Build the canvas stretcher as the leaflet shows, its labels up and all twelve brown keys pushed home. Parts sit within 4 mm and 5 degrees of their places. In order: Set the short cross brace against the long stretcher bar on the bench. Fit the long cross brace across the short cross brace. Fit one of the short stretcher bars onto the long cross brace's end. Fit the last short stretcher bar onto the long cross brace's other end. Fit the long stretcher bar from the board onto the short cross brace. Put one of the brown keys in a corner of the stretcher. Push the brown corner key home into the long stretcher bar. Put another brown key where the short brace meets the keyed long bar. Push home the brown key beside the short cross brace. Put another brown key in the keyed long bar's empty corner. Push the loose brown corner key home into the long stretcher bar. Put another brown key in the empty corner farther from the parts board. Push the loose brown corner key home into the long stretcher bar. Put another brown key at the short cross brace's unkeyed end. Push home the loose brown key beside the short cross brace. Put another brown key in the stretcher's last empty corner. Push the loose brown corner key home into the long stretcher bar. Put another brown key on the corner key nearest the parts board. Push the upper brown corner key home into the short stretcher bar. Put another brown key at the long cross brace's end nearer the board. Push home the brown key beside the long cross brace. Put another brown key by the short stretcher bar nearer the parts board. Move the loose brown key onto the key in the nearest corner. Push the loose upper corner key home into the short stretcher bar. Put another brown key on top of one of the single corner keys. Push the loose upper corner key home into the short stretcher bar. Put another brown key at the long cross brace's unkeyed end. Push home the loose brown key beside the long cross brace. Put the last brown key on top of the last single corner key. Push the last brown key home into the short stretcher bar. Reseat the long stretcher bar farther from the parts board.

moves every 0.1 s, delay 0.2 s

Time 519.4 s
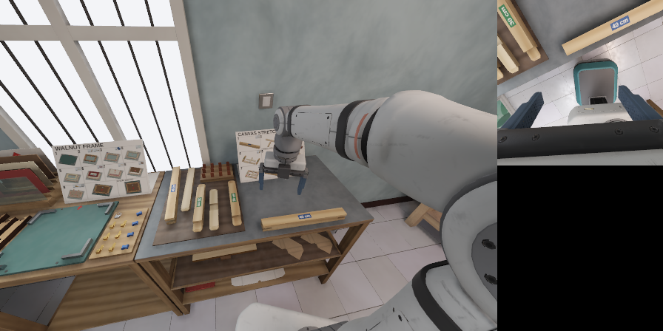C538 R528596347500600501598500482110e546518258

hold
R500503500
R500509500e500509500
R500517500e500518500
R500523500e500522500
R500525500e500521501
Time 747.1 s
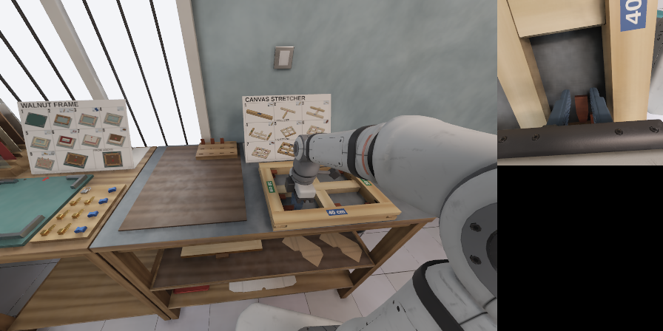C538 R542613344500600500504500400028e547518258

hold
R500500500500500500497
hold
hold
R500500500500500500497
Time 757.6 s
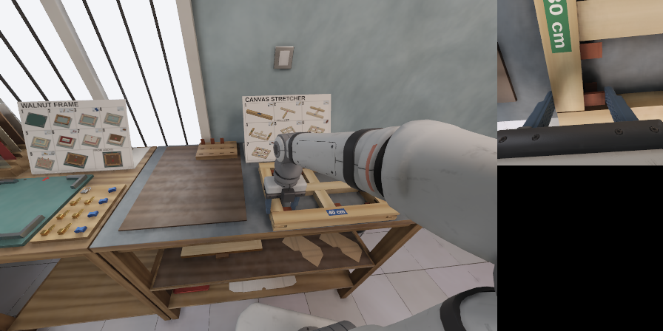C538 R528608337500600501600500510067e548518251

hold
hold
R500500500500500500508
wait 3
R500493500
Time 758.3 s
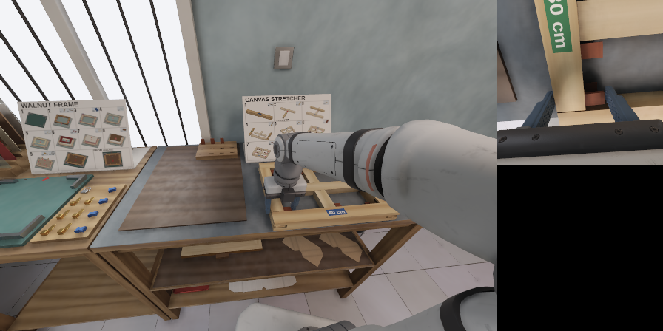C538 R528608337500600501600500510075e548518251

R500480500
R495473508503500500500
R486477523507500500500
R478486537510500501500
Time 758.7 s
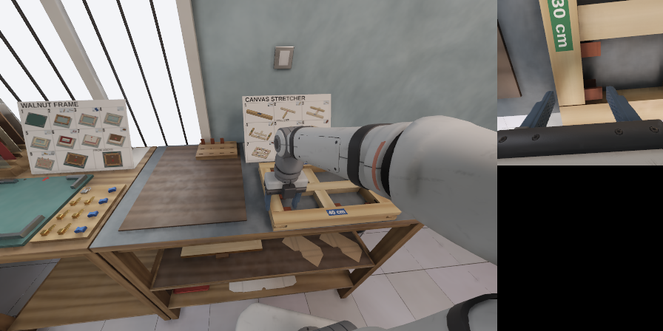C538 R527601338500600502600500510075e548518250

R474493545512500501500
R472496548513500501500
R470498549513500501500
R471498549514500502500
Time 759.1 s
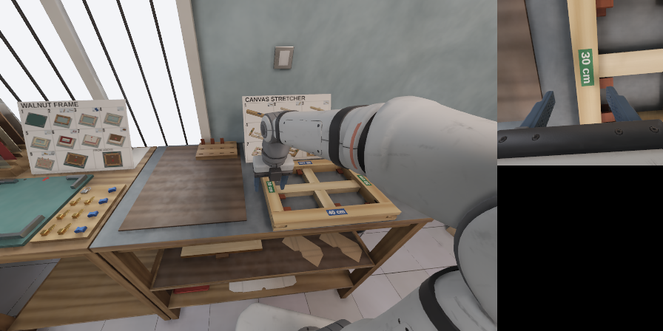C538 R515596358499598521600499510075e546518259

R471497549514499502500
R471496549514499501500
R470497550514500501500
R470496549514500502500
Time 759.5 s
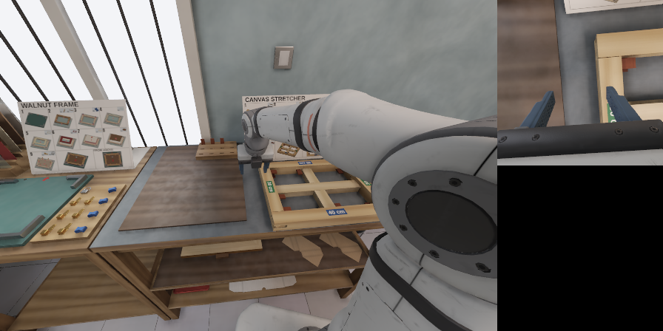C538 R503595377497593538599499510075e540519272

R471496549515500502500
R471496549515500501500
R471496549514500501500
R470496549514499502500
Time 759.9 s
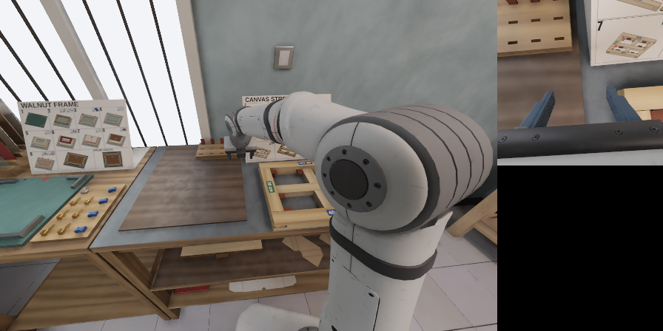C538 R490593398495583556600499510075e533523284

R471496548514499502500
R471496548514500501500
R471495548514500501500
R473497545513500501500
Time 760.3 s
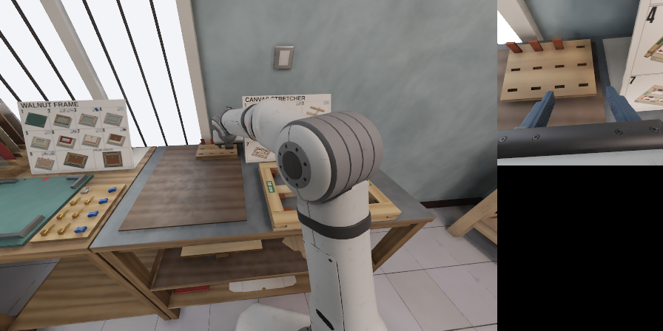C538 R475591421493568573600500510075e524530298

R478500540511500501500
R485506532508500501500
R492512523
R498512514
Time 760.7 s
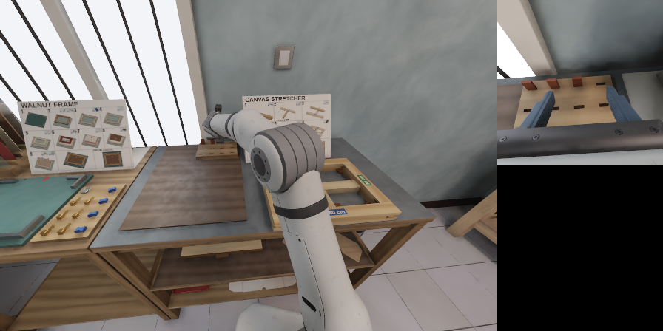C538 R467592435492559581600500510075e517539309

R500506506501499500500
hold
hold
hold
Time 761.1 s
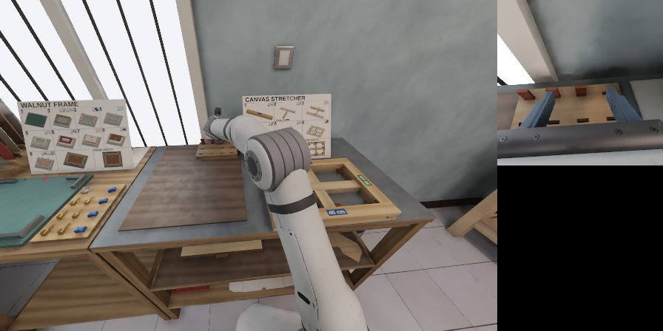C538 R466595439492557582599500510075e516541313

R500503504500501501460
R500505508500501501460
R500507510500500501460
R500505509500500501460
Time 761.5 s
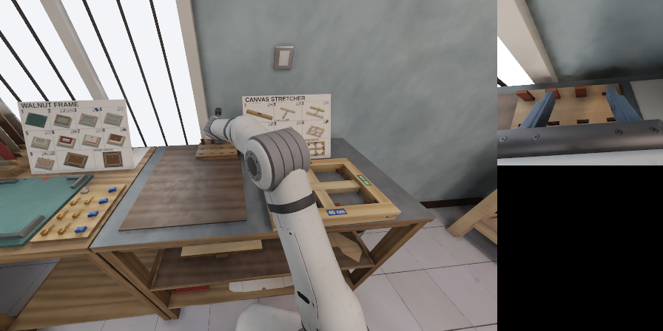C538 R466596441492557581600501510073e515543314

R499506508500500501464
R498506508
hold
R500500501
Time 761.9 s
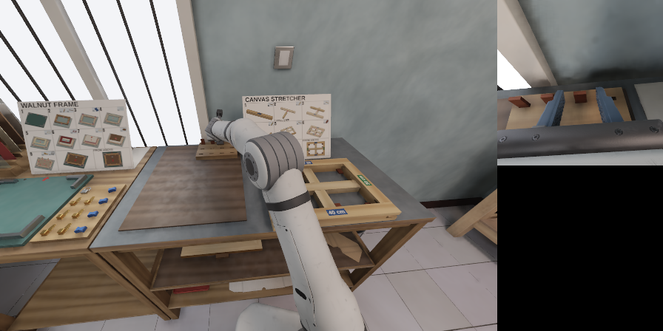C538 R466599445491557581600502510032e515546317

hold
R500500500
hold
hold
R500500500500500500497
R500500500500500500496
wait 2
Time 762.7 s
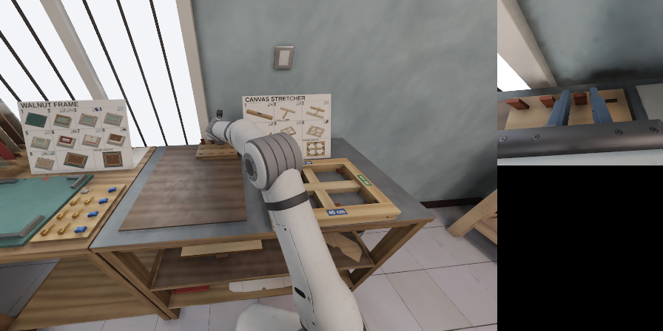C538 R466599445491557581600502510028e514546318

R500499500501500500497
hold
R500500499500500500497
hold
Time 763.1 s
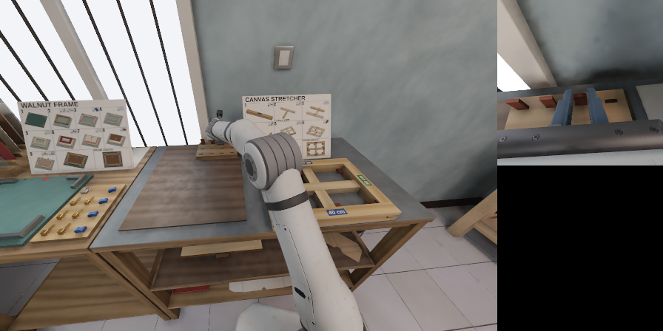C538 R466599445491557582600502510021e514546317

hold
hold
R500496500
R500488500
R500478500
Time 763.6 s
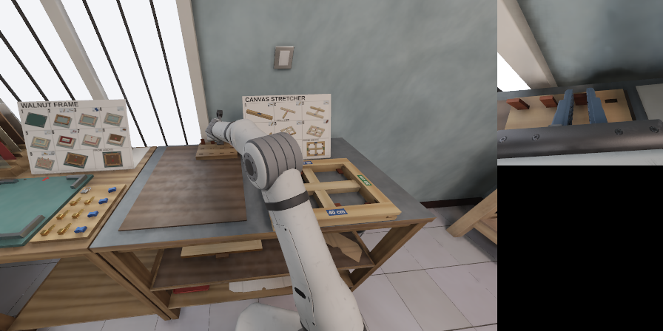C538 R466598445491557582600502510019e515546317

R500473500
R502476494498498500500
R505482482494493499500
R509490468491488498500
